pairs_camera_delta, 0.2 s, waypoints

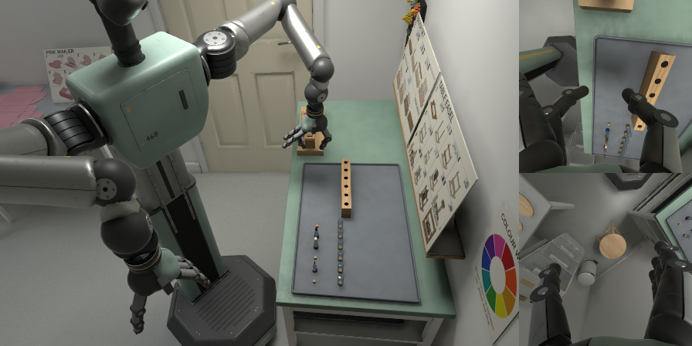R -179 251 763, 12 70 70, 71 -55 43, 126, tips 0 -75 145, 23 74 147, 0 74 147, -23 74 147. L 197 -101 1412, 5 69 72, 99 6 -13, 47, tips 0 33 145, 23 -102 129, 0 -32 147, -23 -102 129. Base. Camera 1114, -12 -70 -70

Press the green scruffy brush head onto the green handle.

R: position x=+0 y=+0 z=+0 | L: position x=-3 y=+45 z=-29 rotation rx=-0.2 ry=+0.0 rz=+0.1 grip=+1 thumb thumb_x=+0 thumb_y=+0 thumb_z=+0 index index_x=+0 index_y=+0 index_z=-1 middle middle_x=+0 middle_y=-1 middle_z=+0 ring ring_x=+0 ring_y=+0 ring_z=+1 | base forward=+0 left=+0 turn_left=+0.0
